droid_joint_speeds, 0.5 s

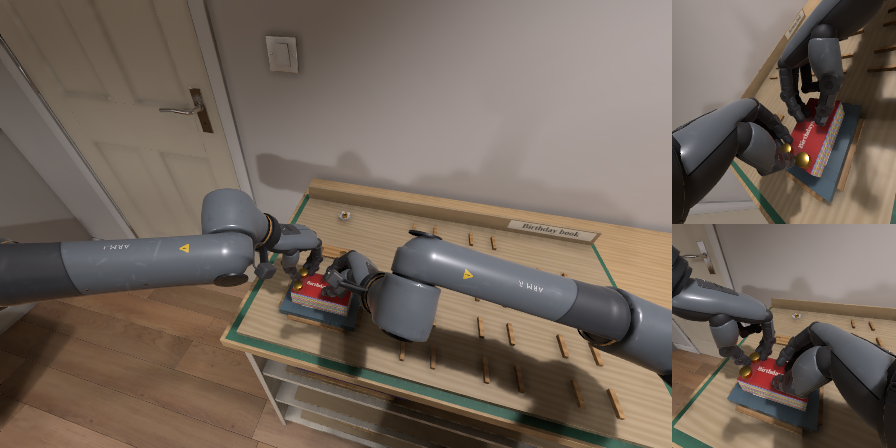R joints 43 54 -53 131 -152 67 -71, 457 25 93, 14 60 -79, 97 -23 0, 14, tips 17 32 124, 25 62 124, 6 62 125, -13 40 66. L joints 60 74 -72 132 59 -45 32, 492 79 88, 0 0 -100, -65 76 0, 14, tips 16 -29 124, 25 -59 125, 6 -59 125, -13 -41 66. Torso joints 618. Base. Camera 132 3 558, 73 2 -68, 3 -100 0

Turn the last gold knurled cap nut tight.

[0.00, 0.00, 0.00, 0.00, 0.00, 0.00, 0.00, 0.84, 0.000, 0.000, 0.000, 0.000, 0.000, 0.000, 0.000, 0.000, 0.000, 0.000, 0.000, 0.000, 0.21, -0.08, 0.04, -0.34, 1.34, -0.01, -1.82, 1.00, 0.002, -0.016, -0.006, -0.002, 0.010, -0.003, 0.000, 0.009, -0.004, 0.000, 0.000, -0.008, 0.000, 0.000, 0.000, 0.000]
